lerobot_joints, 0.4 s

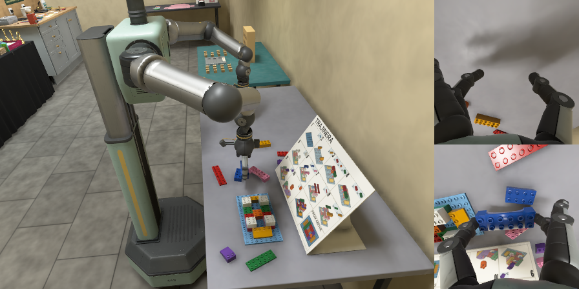R joints 88 51 -114 120 -67 -13 73, 405 -239 831, 0 2 -100, 11 99 2, 89, tips 0 -55 145, 23 83 143, 0 51 147, -23 78 145. L joints 78 49 -99 104 -74 -13 -13, 475 260 820, 0 1 -100, 92 39 0, 76, tips 0 48 145, 23 -102 129, 0 -46 146, -23 -101 131. Torso joints 756. Base. Camera 273 -1119 1558, 3 82 -57, 100 -7 -6
{"right_j1.pos": 87.9, "right_j2.pos": 51.2, "right_j3.pos": -113.7, "right_j4.pos": 120.2, "right_j5.pos": -67.5, "right_j6.pos": -13.2, "right_j7.pos": 73.1, "right_grip.pos": 70, "right_thumb_x.pos": 0.0, "right_thumb_y.pos": -55.5, "right_thumb_z.pos": 145.0, "right_index_x.pos": 23.0, "right_index_y.pos": 83.4, "right_index_z.pos": 143.5, "right_middle_x.pos": 0.0, "right_middle_y.pos": 50.8, "right_middle_z.pos": 146.8, "right_ring_x.pos": -23.0, "right_ring_y.pos": 77.7, "right_ring_z.pos": 144.9, "left_j1.pos": 77.7, "left_j2.pos": 48.9, "left_j3.pos": -98.9, "left_j4.pos": 104.0, "left_j5.pos": -74.4, "left_j6.pos": -12.7, "left_j7.pos": -12.6, "left_grip.pos": 60, "left_thumb_x.pos": 0.0, "left_thumb_y.pos": 47.6, "left_thumb_z.pos": 144.5, "left_index_x.pos": 23.0, "left_index_y.pos": -102.3, "left_index_z.pos": 129.2, "left_middle_x.pos": 0.0, "left_middle_y.pos": -46.3, "left_middle_z.pos": 146.2, "left_ring_x.pos": -23.0, "left_ring_y.pos": -100.5, "left_ring_z.pos": 131.1, "t1.pos": 755.5, "forward.pos": 0.0, "left.pos": 0.0, "turn_left.pos": 0.0}

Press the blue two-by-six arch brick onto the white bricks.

{"right_j1.pos": 89.7, "right_j2.pos": 64.8, "right_j3.pos": -113.0, "right_j4.pos": 117.6, "right_j5.pos": -68.3, "right_j6.pos": -10.2, "right_j7.pos": 87.2, "right_grip.pos": 58, "right_thumb_x.pos": 0.0, "right_thumb_y.pos": -23.7, "right_thumb_z.pos": 142.2, "right_index_x.pos": 23.0, "right_index_y.pos": 88.6, "right_index_z.pos": 139.7, "right_middle_x.pos": 0.0, "right_middle_y.pos": 5.2, "right_middle_z.pos": 137.0, "right_ring_x.pos": -23.0, "right_ring_y.pos": 77.6, "right_ring_z.pos": 144.9, "left_j1.pos": 77.9, "left_j2.pos": 48.9, "left_j3.pos": -98.8, "left_j4.pos": 104.1, "left_j5.pos": -74.6, "left_j6.pos": -12.6, "left_j7.pos": -12.5, "left_grip.pos": 60, "left_thumb_x.pos": 0.0, "left_thumb_y.pos": 47.8, "left_thumb_z.pos": 144.5, "left_index_x.pos": 23.0, "left_index_y.pos": -101.8, "left_index_z.pos": 129.8, "left_middle_x.pos": 0.0, "left_middle_y.pos": -46.7, "left_middle_z.pos": 146.2, "left_ring_x.pos": -23.0, "left_ring_y.pos": -103.6, "left_ring_z.pos": 128.0, "t1.pos": 753.7, "forward.pos": 0.0, "left.pos": -0.2, "turn_left.pos": 0.0}
